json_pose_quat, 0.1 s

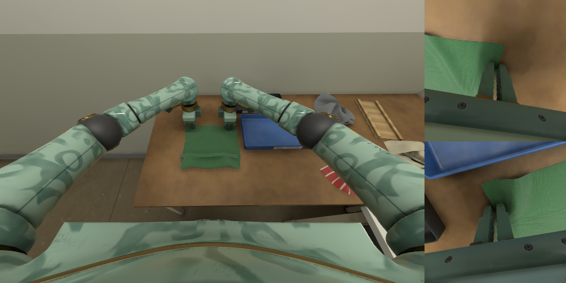R 560 -71 13, 0 -1 -100, -100 -1 0, 7. L 562 94 13, 0 0 -100, 100 0 0, 7. Base. Head 0 58. Camera 139 0 547, 53 0 -85, 0 -100 0
{"right": {"position": [0.560, -0.071, 0.013], "rotation": [0.002, 0.710, -0.705, 0.003], "gripper": 0.007}, "left": {"position": [0.562, 0.094, 0.013], "rotation": [0.001, -0.707, -0.707, -0.001], "gripper": 0.007}, "base": [0.000, 0.000, 0.000], "head": [0.002, 1.012]}

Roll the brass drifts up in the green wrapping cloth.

{"right": {"position": [0.557, -0.072, 0.010], "rotation": [0.005, 0.710, -0.705, 0.002]}, "left": {"position": [0.560, 0.095, 0.010], "rotation": [0.003, -0.707, -0.707, -0.001], "gripper": 0.008}, "head": [0.003, 1.012]}
